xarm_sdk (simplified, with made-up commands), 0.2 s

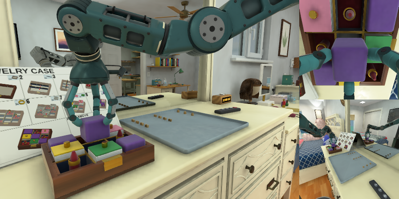R 425 446 123, -1 -1 -100, -88 48 0, 60, tips 0 -38 152, 34 20 152, -33 19 152. Base. Camera -12 586 238, 79 -59 -15, -60 -80 -2
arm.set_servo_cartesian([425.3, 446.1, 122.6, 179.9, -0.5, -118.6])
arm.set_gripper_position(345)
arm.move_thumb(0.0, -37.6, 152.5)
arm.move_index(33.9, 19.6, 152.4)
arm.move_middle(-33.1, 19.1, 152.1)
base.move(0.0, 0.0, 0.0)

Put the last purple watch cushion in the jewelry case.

arm.set_servo_cartesian([426.0, 445.7, 108.8, 179.9, -0.5, -118.6])
arm.set_gripper_position(259)
arm.move_thumb(0.0, -28.0, 150.1)
arm.move_index(22.7, 12.2, 149.5)
arm.move_middle(-23.3, 13.8, 149.6)
base.move(0.1, 0.0, 0.0)
